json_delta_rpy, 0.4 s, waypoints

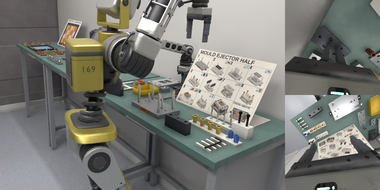R 403 -7 355, 0 0 -100, 0 100 0, 110. L 600 372 25, 0 0 -100, -80 -60 0, 18. Base. Camera -265 -1011 488, 38 87 -32, 92 -38 4

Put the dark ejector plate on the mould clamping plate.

{"right": {"position": {"x": 0.0, "y": -0.1, "z": 0.0}}, "left": {"position": {"x": -26.3, "y": -22.1, "z": -2.0}}}
